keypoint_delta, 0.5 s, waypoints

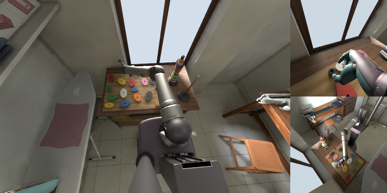R -155 819 740, -27 91 30, 74 0 67, 27, tips 15 18 124, 15 76 125, 6 43 74, -10 40 66, -21 39 60. Base. Camera 1712, 0 89 46, 100 0 0

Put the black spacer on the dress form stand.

R487523510500499505492499500t500500500i500500500m500500500r500500499l500499500 B500500500
